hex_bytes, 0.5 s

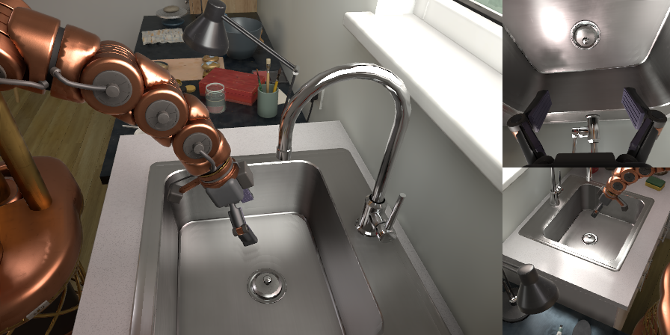R 1 525 471, 40 92 3, -6 0 100, 96. Camera 750, 0 64 77, 100 -1 0

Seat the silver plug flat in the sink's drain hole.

7FE7FF7EA8007FD7F3000
